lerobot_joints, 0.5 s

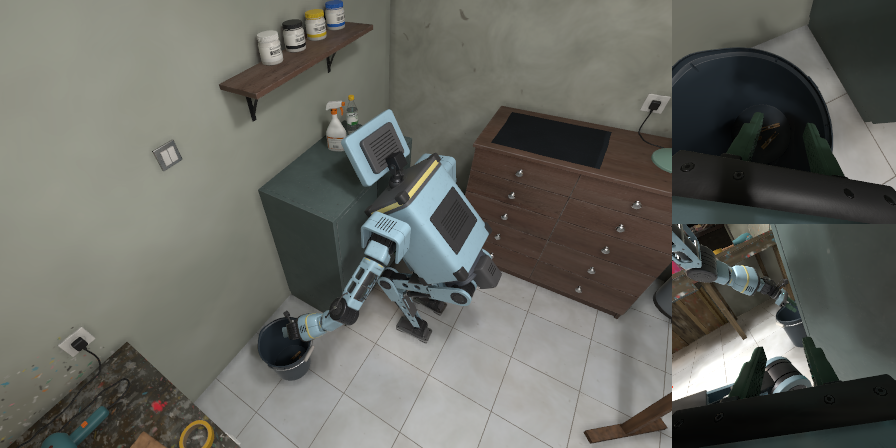R joints 34 42 -84 140 -44 -28 -132, 192 42 550, 38 89 -24, 90 -42 -14, 46. L joints 44 60 -27 56 -63 39 -90, 465 590 308, 46 -27 -84, -61 -79 -8, 50. Torso joints 126. Camera -356 1121 1949, 46 -54 -70, -82 -57 -9
{"right_j1.pos": 34.3, "right_j2.pos": 41.6, "right_j3.pos": -83.5, "right_j4.pos": 140.1, "right_j5.pos": -44.0, "right_j6.pos": -28.0, "right_j7.pos": -132.2, "right_grip.pos": 41, "left_j1.pos": 44.4, "left_j2.pos": 59.8, "left_j3.pos": -27.3, "left_j4.pos": 56.3, "left_j5.pos": -63.4, "left_j6.pos": 39.4, "left_j7.pos": -89.6, "left_grip.pos": 46, "t1.pos": 125.8}

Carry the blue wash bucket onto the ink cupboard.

{"right_j1.pos": 34.3, "right_j2.pos": 41.6, "right_j3.pos": -83.6, "right_j4.pos": 140.2, "right_j5.pos": -44.0, "right_j6.pos": -28.0, "right_j7.pos": -132.2, "right_grip.pos": 41, "left_j1.pos": 33.9, "left_j2.pos": 63.9, "left_j3.pos": -26.9, "left_j4.pos": 69.8, "left_j5.pos": -62.6, "left_j6.pos": 29.7, "left_j7.pos": -84.3, "left_grip.pos": 46, "t1.pos": 125.8}
